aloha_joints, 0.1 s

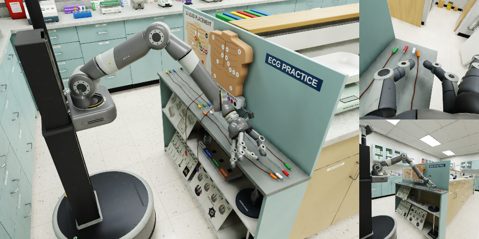R joints 21 55 -12 89 94 -43 54, 635 -531 838, 16 -86 -48, -97 -23 9, 20, tips 0 -23 176, 30 125 157, 0 20 178, -30 125 157. Torso joints 680. Base. Camera 4 -1159 1580, 33 76 -56, 91 -42 -2
[0.361, 0.956, -0.202, 1.546, 1.646, -0.757, 0.948, 0.13, 0.000, -0.023, 0.176, 0.030, 0.125, 0.157, 0.000, 0.020, 0.178, -0.030, 0.125, 0.157, 0.680, 0.000, 0.000, 0.000]

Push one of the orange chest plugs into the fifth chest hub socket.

[0.367, 0.964, -0.203, 1.536, 1.643, -0.750, 0.943, 0.13, 0.000, -0.023, 0.176, 0.030, 0.125, 0.157, 0.000, 0.021, 0.178, -0.030, 0.125, 0.157, 0.680, 0.000, 0.000, 0.000]
